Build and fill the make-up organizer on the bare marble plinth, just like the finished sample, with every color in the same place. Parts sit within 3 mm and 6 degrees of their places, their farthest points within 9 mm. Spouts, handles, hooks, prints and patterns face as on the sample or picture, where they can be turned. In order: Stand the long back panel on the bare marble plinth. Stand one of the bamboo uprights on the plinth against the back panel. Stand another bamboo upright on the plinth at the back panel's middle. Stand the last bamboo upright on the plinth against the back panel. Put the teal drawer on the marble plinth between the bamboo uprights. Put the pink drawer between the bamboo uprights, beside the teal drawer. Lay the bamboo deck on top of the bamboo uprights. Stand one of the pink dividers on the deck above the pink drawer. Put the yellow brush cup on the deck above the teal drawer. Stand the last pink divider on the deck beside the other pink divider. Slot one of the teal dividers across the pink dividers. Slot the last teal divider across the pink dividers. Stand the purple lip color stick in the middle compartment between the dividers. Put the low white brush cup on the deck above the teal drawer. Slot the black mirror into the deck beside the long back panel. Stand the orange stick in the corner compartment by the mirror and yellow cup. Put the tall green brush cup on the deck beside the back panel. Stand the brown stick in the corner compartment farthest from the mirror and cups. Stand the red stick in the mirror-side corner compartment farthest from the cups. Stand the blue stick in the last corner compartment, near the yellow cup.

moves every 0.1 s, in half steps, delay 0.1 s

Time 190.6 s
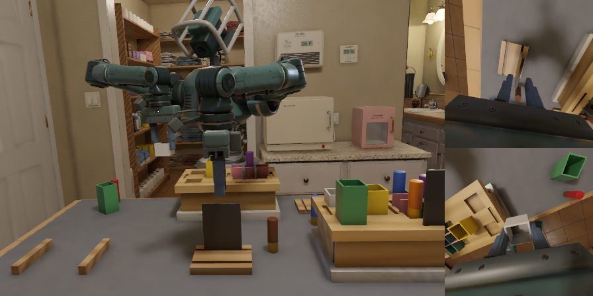C511 R456546494503600495404504528043e393485543 L495553409500600500508500600026e542496468

R601494493498472497500
R593518495498474497500
R558550495499484498500
R523568498500492500500
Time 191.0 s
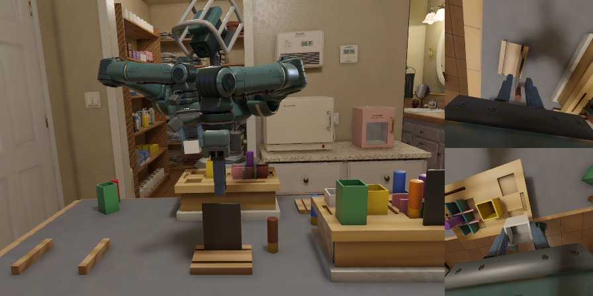C511 R477549492505600494400505508043e409486532 L495553409500600500508500600026e542496468

R503558498 L498500501
R499534498
R500514500
hold
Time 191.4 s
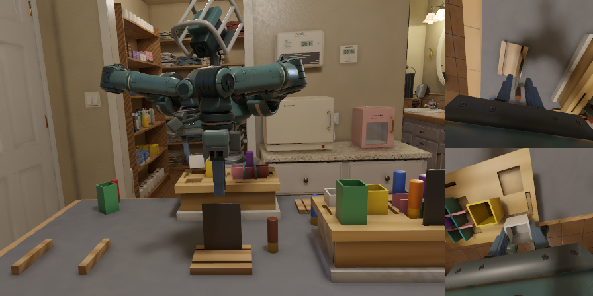C511 R478557492505600494400506507043e410491531 L495553409500600500508500600026e543496468

hold
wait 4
R499504498
R498510497
R499512498
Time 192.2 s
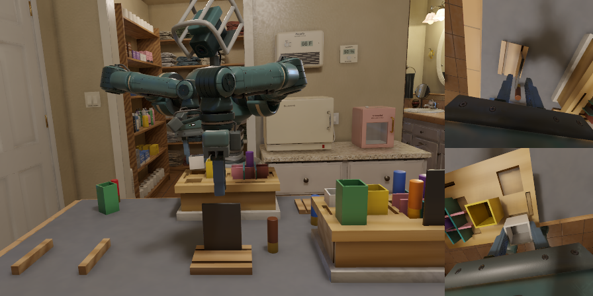C511 R477558492505600494400505507043e410491531 L495553409500600500508500600026e543496468

R500512500
R500512500
R500510500
R498506501
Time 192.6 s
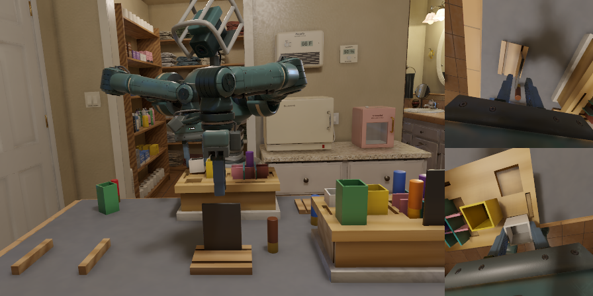C511 R478561492505600494400506507043e410493530 L495553409500600500508500600026e543496468

R496504505
R497506502502500503500
R500510500506500505500
R500514497509500509500
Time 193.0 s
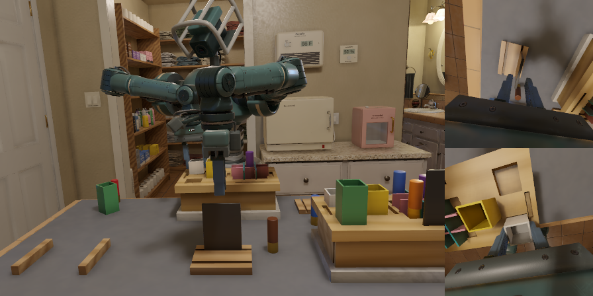C511 R477562492503600496400504507043e411493530 L495553409500600500508500600026e543496468

R502514496509500509500
R502512499506500505500
R502508499
hold
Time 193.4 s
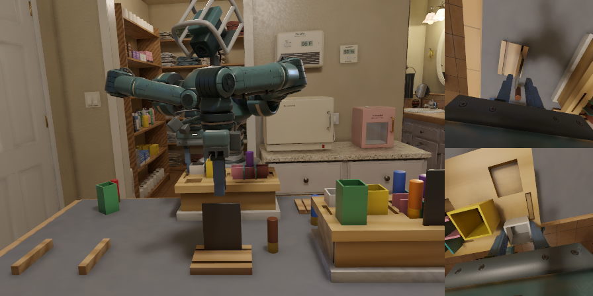C511 R478564492499600501400499507043e414494528 L495553409500600500508500600026e543496468

hold
hold
R500502500501500502511
hold
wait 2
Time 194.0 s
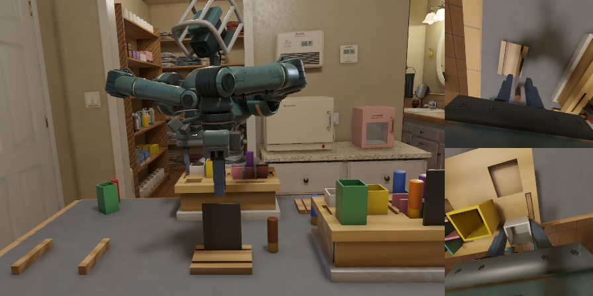C511 R478565492499600501400499507054e414494528 L495553409500600500508500600026e543496468

L500500500
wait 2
L500512500
L500526503
L500540503
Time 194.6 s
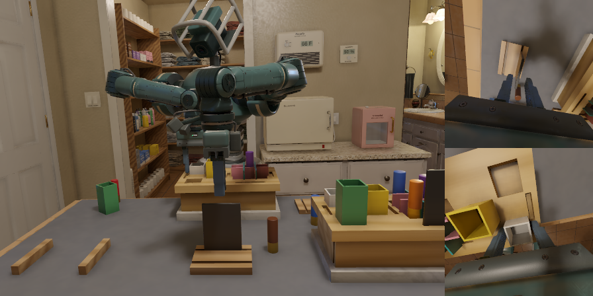C511 R478565492499600501400499507054e414494528 L495555409500600500508500600026e543497467

L501544502
L500538500
L500530500
L499518498
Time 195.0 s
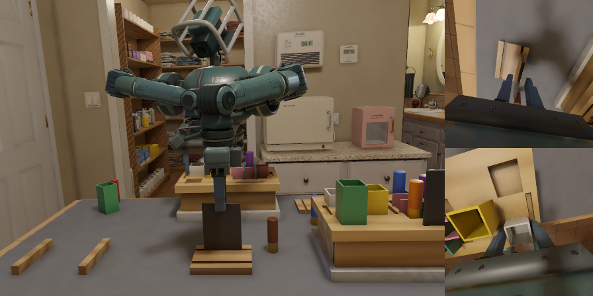C511 R478565492499600501400499507054e414494528 L495563410500600500508500600026e543501467

L500510500
hold
hold
hold
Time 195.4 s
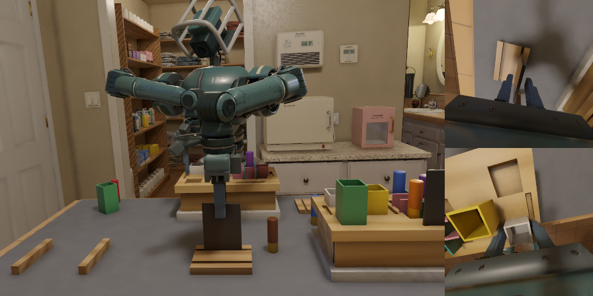C511 R478565492499600501400499507054e414494528 L495565409500600500508500600026e543501467

L500500500500500500474
hold
hold
hold
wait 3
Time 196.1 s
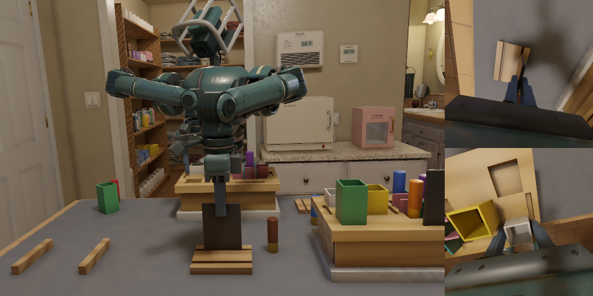C511 R478565492499600501400499507054e414494528 L495565409500600500508500600005e543501467

hold
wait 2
R500470500 L500476500
R500438500 L501450504
R497410502 L507426520e527454507
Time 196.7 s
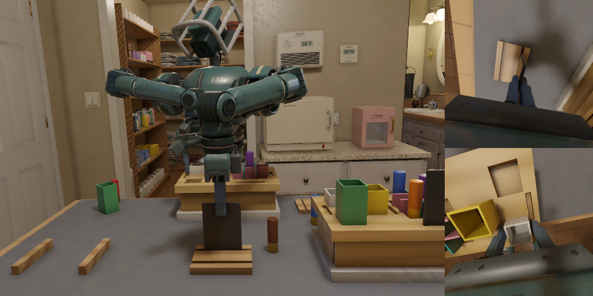C511 R477563492499600501400499507054e414493528 L495564409500600500508500600005e543500467

R488402504500502500500 L515420541499500498500
R461414504500510500500 L524432564500500497500
R432436505500520500500 L529450580502500496500
R406460506500526500500 L532460588502498496500
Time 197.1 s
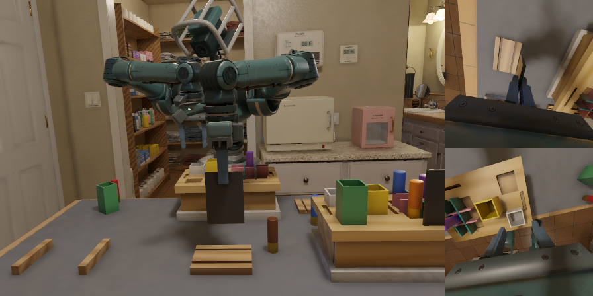C511 R474544492499600501401499510054e411484532 L498549417501600499508501600005e552491469

R397476508500528500500 L532462593
R394484510500528500500 L532464593500500497500
R395484509500528500500 L532464593501500494500
R394482507500528500500 L532464593e552486527
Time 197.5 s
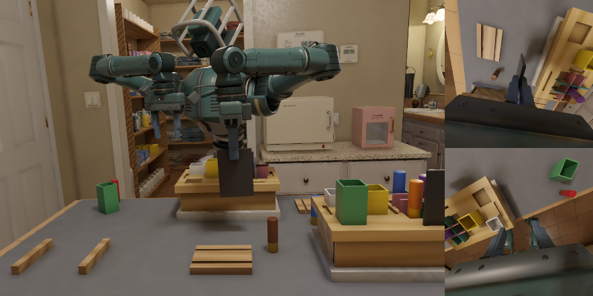C511 R453537494500600500405499530054e396481542 L505540436503600499507501600005e568487474

R393482509501528502500 L531468591502500496500e550488528
R393484509500528503500 L529486580502500496500
R394484507498528501500 L525504566
R394486507500528500500e461498555 L513514538
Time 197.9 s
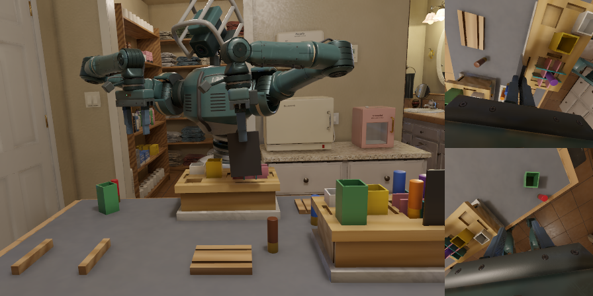C511 R428533496499600500414499551054e382481557 L512535456506600499507500600005e581486481

R399490507500528500500 L505516514
R416504507500522500500 L500512503
R438518503501516502500
R467518502501508502500 L500500500
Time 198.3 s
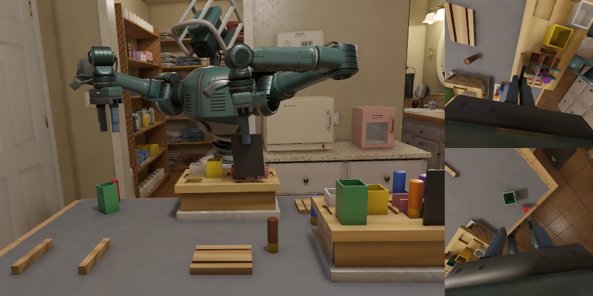C511 R410532497500600500424500565054e377482564 L513537460506600500507500600005e582487481

hold
hold
hold
hold
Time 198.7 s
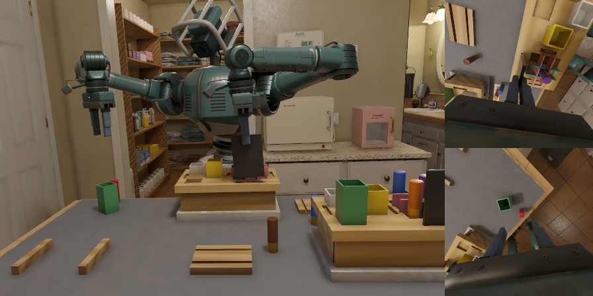C511 R406534498499600501426499567054e375483566 L513538460506600500507500600005e582487481

L504504502
L505508504
L505512504
L503512500
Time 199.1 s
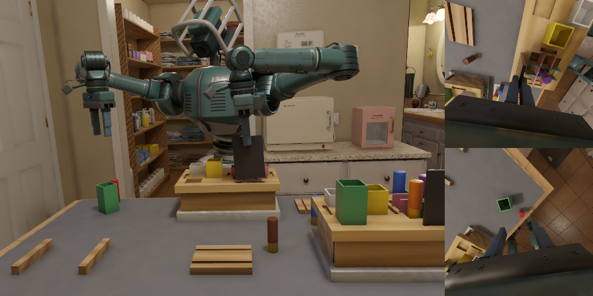C511 R406534498499600501426499567054e375483566 L514539460506600500507500600005e583488481

L500510500
L500510500
L496508501
L493508500
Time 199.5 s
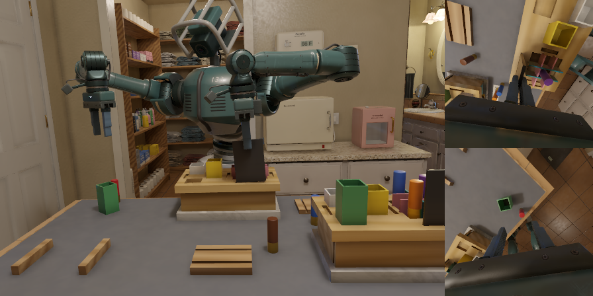C511 R406534498499600501426499567054e375483565 L514541460506600500507499600005e583489481

L497508500500500503500
L504512499500500507500
L508514501501500512500
L508514501501500512500
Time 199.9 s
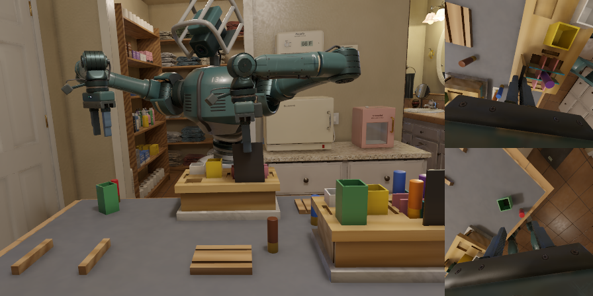C511 R406534498499600501426499567054e375483565 L514544460502600500507500600005e585491482

L507512500
L503510500
hold
hold
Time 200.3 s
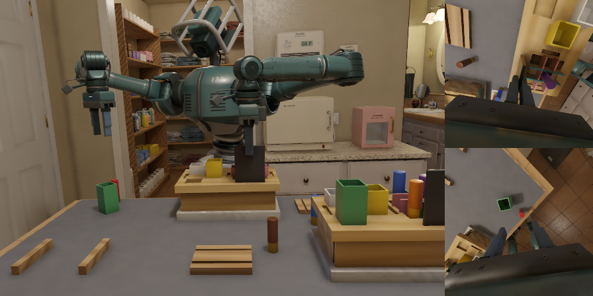C511 R406534498499600500426499567054e375483566 L515545460500600500507500600005e587492483

hold
L502508499500500500513
hold
hold
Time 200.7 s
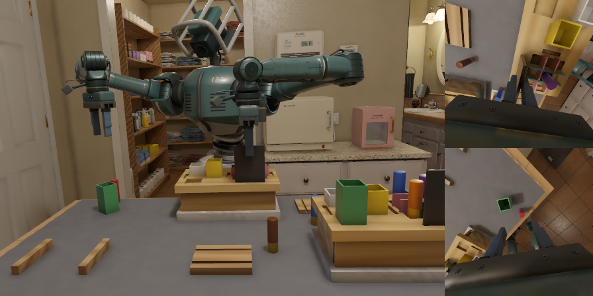C511 R406534497499600501426499567054e375483565 L515546460500600500507500600018e587492483

hold
hold
hold
hold
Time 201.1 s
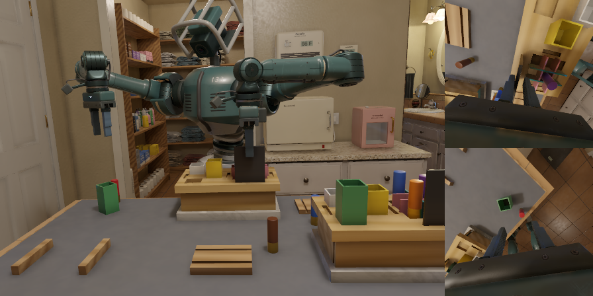C511 R406534498499600501426499567054e375483566 L515546460500600500507500600018e587492483

L500472500
L500444500
L500432500
L500442500e498476504
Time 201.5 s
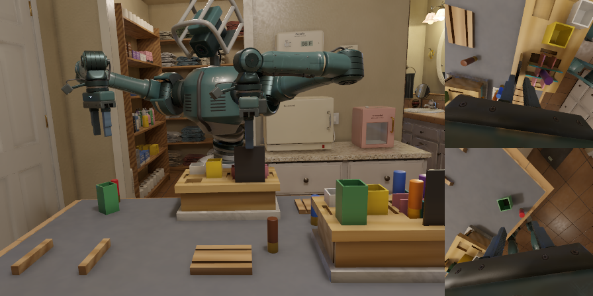C511 R406534498499600501426499567054e375483565 L515537460499600500507500600018e587490484

L500466500
L500488500
hold
hold
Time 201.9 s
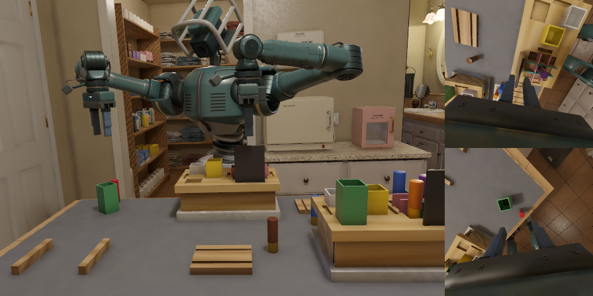C511 R406534498499600501426499567054e375483565 L515532460500600500507500600018e586488484

hold
B498503500
B496509500
B493517500
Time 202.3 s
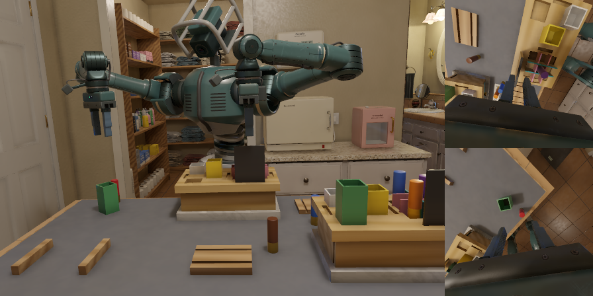C511 R407534498499600501426499567054e377483565 L516532460500600500507500600018e588488484

B490523500
B487528500
B486531500
B485534500
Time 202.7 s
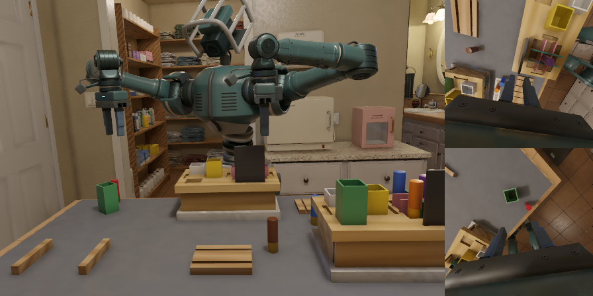C511 R420534497499600501426499567054e389483564 L529532459500600500507500600018e600488483

B484535500
B484535500
B485534500
B486531501
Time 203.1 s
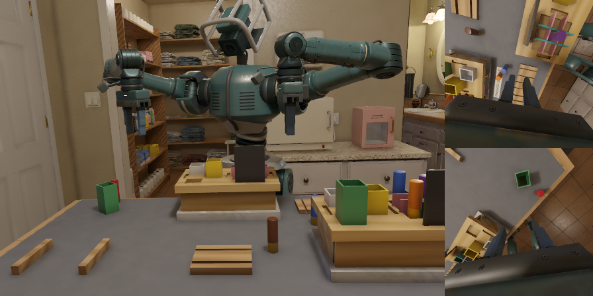C511 R434534495499600501426499567054e401483563 L543532458500600500507500600018e612488482

B488527501
B490522500
B493516500
B496509500
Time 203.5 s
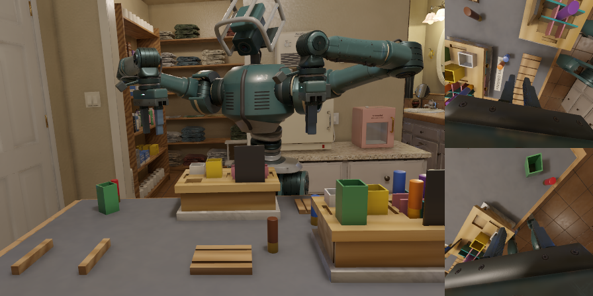C511 R446534494499600501426499567054e414483562 L555532457499600500507500600018e625488481

hold
hold
hold
hold
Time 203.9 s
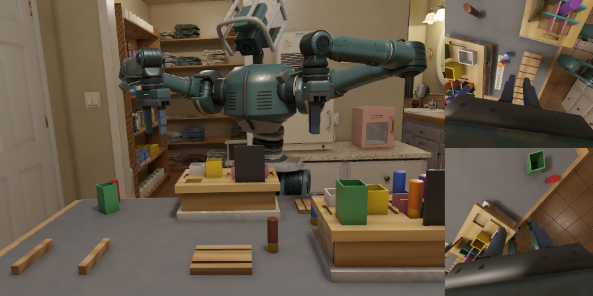C511 R447534494499600501426499567054e417483562 L556532457500600500507500600018e628488480

hold
hold
hold
hold
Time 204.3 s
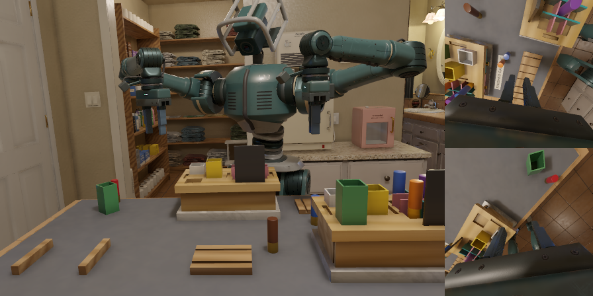C511 R447534494499600501426499567054e417483562 L557532457500600500507500600018e628488480

hold
hold
R475514493500500500508 L505522486500500500523
R449530485 L512548469
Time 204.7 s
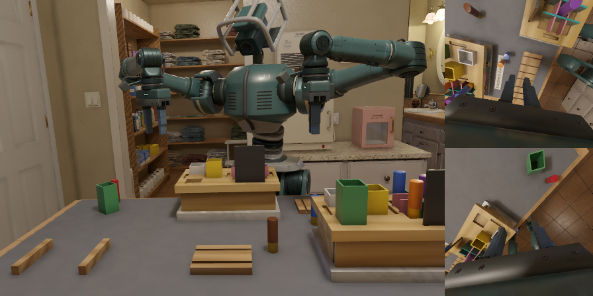C511 R447534494499600501426499567054e417483562 L557532456500600500507500600019e628488480

R429546480 L517570456
R419550477 L518578450
R414552476 L520582449
R414552476 L519582452
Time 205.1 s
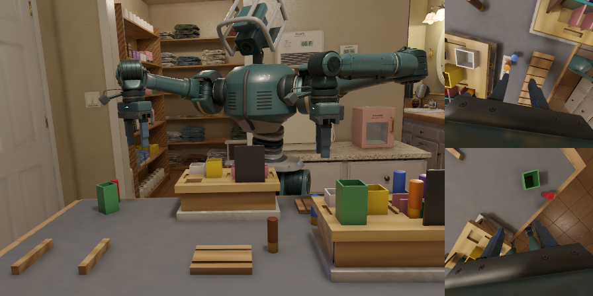C511 R432544490499600501426499567062e415488562 L560547447500600500507500600041e628492480

R415556475497502500500 L518574460
R419558477 L512562469e493510493
R436558482 L505542484
R453554487 L501524494
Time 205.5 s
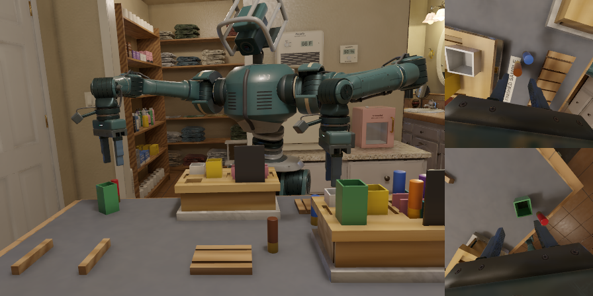C511 R414556485500600500426500568062e415495560 L563562439500600500507500600041e628497478

R475540493 L500510500
R490526497
L500500500500502500500
hold
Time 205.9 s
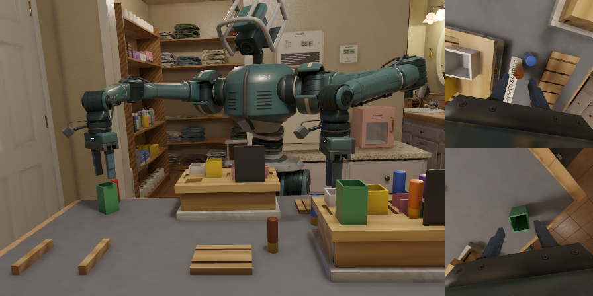C511 R410563484500600500426500567062e415500558 L563564439500600500507500600041e627497478

R502500499 L500500500500500500500
hold
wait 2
L500512500
L498526501
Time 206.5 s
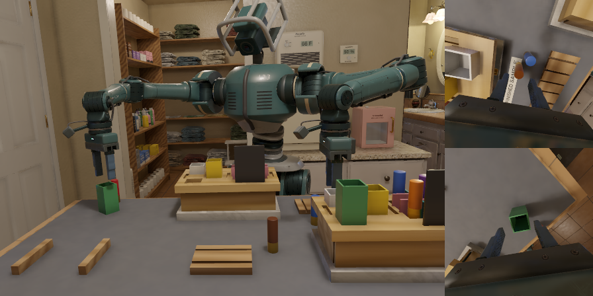C511 R410563484499600500426500568062e415500558 L563565439500600500508500600041e627497478

L498538501
L500542500
L500538500
L501530502
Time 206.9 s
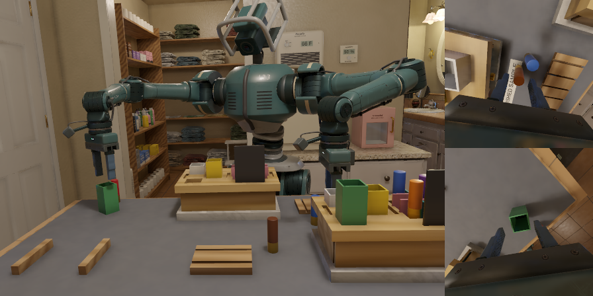C511 R410563484499600500426500568062e415500558 L563573439500600500508500600041e626500477

L500518500
L500510500
hold
hold
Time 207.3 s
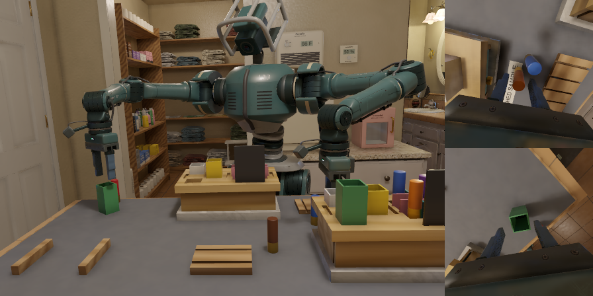C511 R410563484499600500426500568062e415500558 L563576439500600500508500600041e626500477

L500500500500500500460
hold
hold
hold
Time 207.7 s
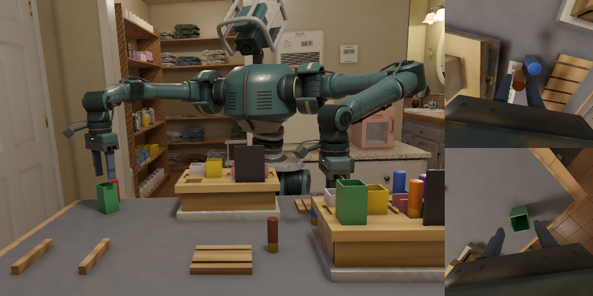C511 R410563484499600500426500568062e415500558 L563576439500600500508500600022e626500477

hold
hold
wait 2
L500472500
L500442500
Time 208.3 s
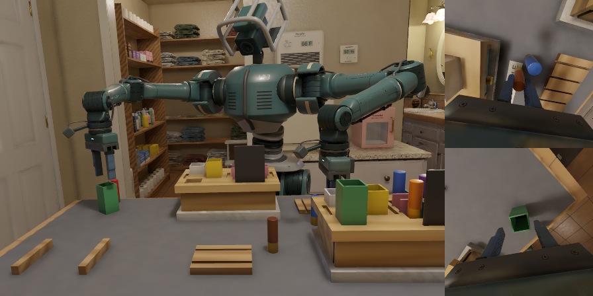C511 R410563484499600500426500568062e415500558 L563574439500600500508500600021e626500477

L498412501
L495398504e506468508
L481394511e494462502
L464400521
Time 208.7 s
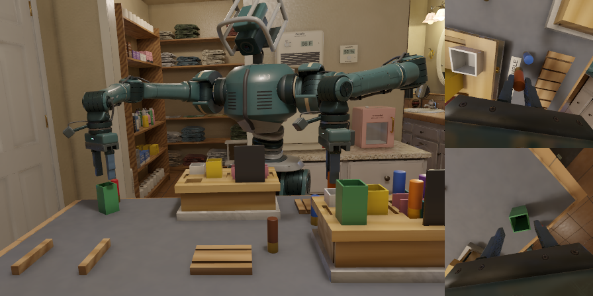C511 R410563484499600500426500568062e415500558 L562556440499600500508500600021e627496478

L445412533
L432424539
L424430542
L423432543
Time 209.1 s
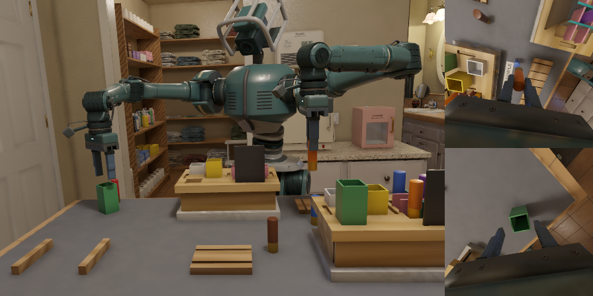C511 R410563484499600500426500568062e415500558 L550538447500600500508500600021e622489476

L423432543e442452488
L424434545e440450492
L418444547e433456492
L411462552e425464492
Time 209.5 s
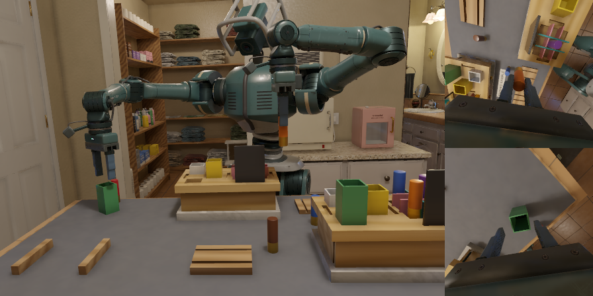C511 R410563484499600500426500568062e415500558 L534524456500600500508500600021e609479473

L407486552e421472493
L407508552500500503500e421482493
L418540547
L435568537
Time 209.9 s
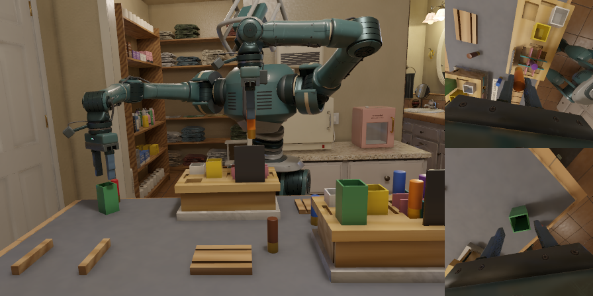C511 R410563484499600500426500568062e415500558 L513524469499600500508500600021e589473471

L459582522
L483580510
L497558502
L500536500
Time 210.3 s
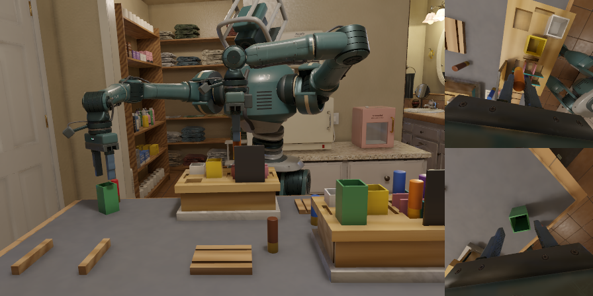C511 R410563484499600500426500568062e415500558 L507539472499600500508500600021e583477469

L500514500
hold
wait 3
L500502500
L500506500
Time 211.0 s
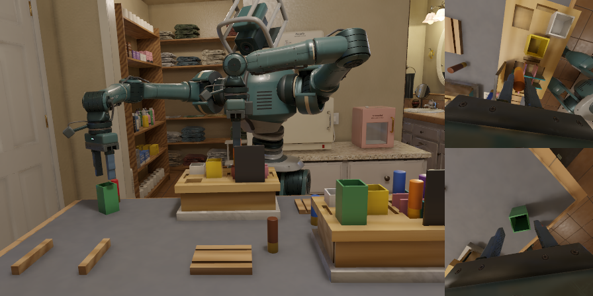C511 R410563484499600500426500568062e415500558 L507542472499600500508500600021e583480468

L500522500
L500536500
L500542500
L500538500e495510496
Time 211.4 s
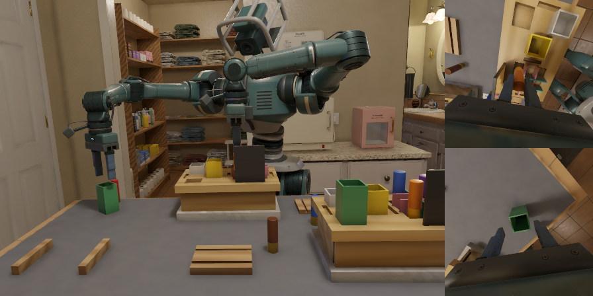C511 R410563484499600500426500568062e415500558 L507547472499600500508500600021e583482467

L498528501
L501520502
hold
hold
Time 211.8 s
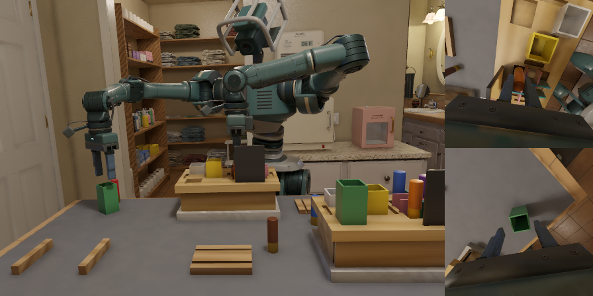C511 R410563484499600500426500568062e415500558 L507553472499600500508500600021e582484467

hold
hold
hold
L499500498500500500510
hold
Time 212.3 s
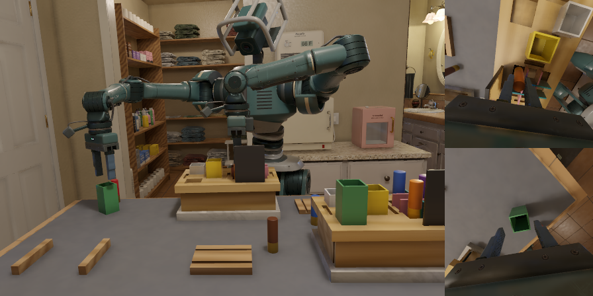C511 R410563484499600500426500568062e415500558 L507553472499600500508500600022e582484467

hold
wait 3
R500512503
R499526506
R499540506
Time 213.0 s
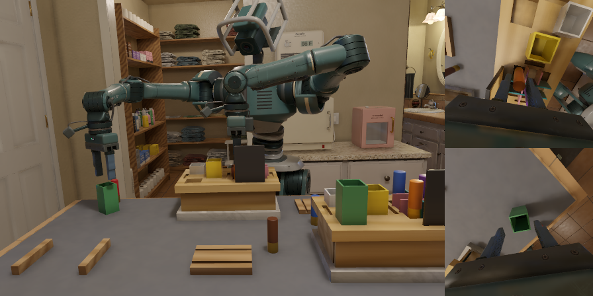C511 R410565484500600500426500567062e415501558 L507553472499600500508500600031e582484467

R498544501
R499540498
R500532500
R500520500
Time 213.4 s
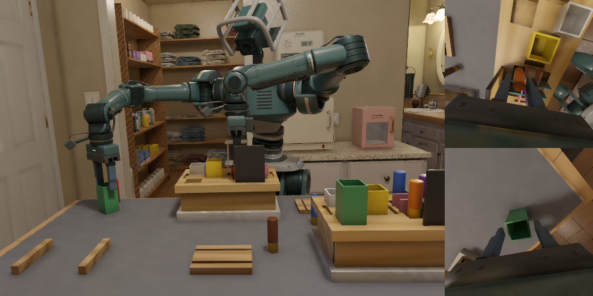C511 R410573484500600500426500567062e415505558 L507553472499600500508500600031e582484467

R500510500
R500504500
hold
R500500500500500500460
